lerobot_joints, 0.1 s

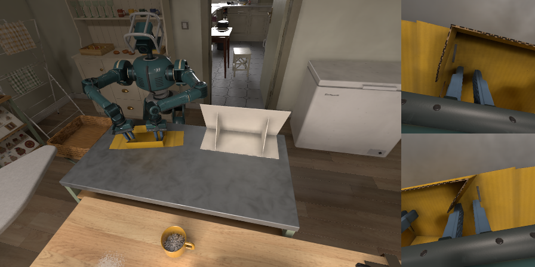R joints 98 14 -103 66 -69 74 -138, 551 -20 869, -3 23 -97, 12 -97 -23, 18. L joints 92 30 -93 85 -89 87 -118, 517 134 854, 1 0 -100, 11 -99 0, 18. Torso joints 290. Base. Camera 1360 479 1595, -77 -9 -63, -9 100 -4
{"right_j1.pos": 97.7, "right_j2.pos": 14.2, "right_j3.pos": -102.8, "right_j4.pos": 66.2, "right_j5.pos": -68.6, "right_j6.pos": 74.2, "right_j7.pos": -138.4, "right_grip.pos": 17, "left_j1.pos": 91.6, "left_j2.pos": 30.3, "left_j3.pos": -93.1, "left_j4.pos": 85.3, "left_j5.pos": -88.8, "left_j6.pos": 87.5, "left_j7.pos": -118.5, "left_grip.pos": 16, "t1.pos": 290.5, "forward.pos": 0.0, "left.pos": 0.0, "turn_left.pos": 0.0}

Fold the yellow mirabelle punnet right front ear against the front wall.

{"right_j1.pos": 102.9, "right_j2.pos": 22.0, "right_j3.pos": -104.0, "right_j4.pos": 80.3, "right_j5.pos": -67.2, "right_j6.pos": 73.4, "right_j7.pos": -132.8, "right_grip.pos": 17, "left_j1.pos": 91.0, "left_j2.pos": 30.3, "left_j3.pos": -93.3, "left_j4.pos": 85.3, "left_j5.pos": -89.1, "left_j6.pos": 86.7, "left_j7.pos": -118.5, "left_grip.pos": 16, "t1.pos": 288.7, "forward.pos": -0.1, "left.pos": 0.1, "turn_left.pos": 0.0}
